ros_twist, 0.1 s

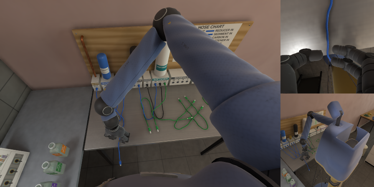R 440 83 53, 0 0 -100, -31 -95 0, 18, tips 0 -21 159, 15 19 160, -15 20 160. Base. Head -9 51. Camera 133 -15 883, 62 -10 -78, -16 -99 0

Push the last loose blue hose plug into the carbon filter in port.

twist: {linear: {x: -0.002, y: 0.004, z: -0.044}, angular: {x: 0.00, y: 0.00, z: 0.00}}
gripper: {position: 0.018}
thumb: {thumb_x: 0.000, thumb_y: 0.000, thumb_z: 0.000}
index: {index_x: 0.000, index_y: 0.000, index_z: 0.000}
middle: {middle_x: 0.000, middle_y: 0.000, middle_z: 0.000}
cmd_vel: {linear: {x: 0.000, y: 0.000}, angular: {z: 0.00}}
head: {pan: 0.00, tilt: 0.00}
